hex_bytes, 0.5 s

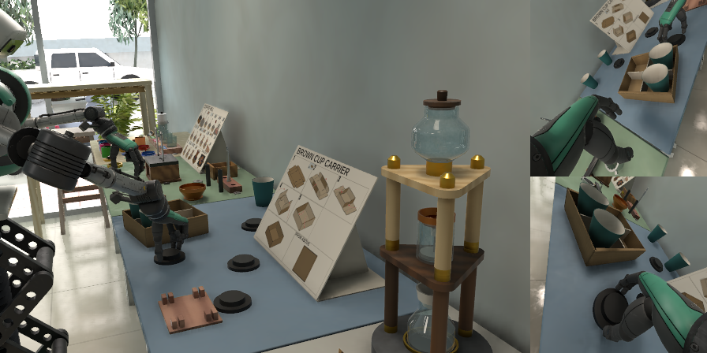R -281 532 1294, -1 100 0, 33 1 94, 70, tips 15 4 125, 24 89 126, 6 89 126, -10 40 66, -22 39 59. L -484 406 1692, -1 100 -1, -98 0 22, 62, tips 15 -8 125, 24 -85 125, 7 -85 125, -10 -40 66, -22 -39 59. Base. Camera 557, -1 25 97, 100 4 0

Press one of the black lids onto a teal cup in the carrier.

7FF8018068008008006A28018528008017BC80080078B8018008008008008008008008008008008008005A5800800800800800800800800800800800800800800800800800800
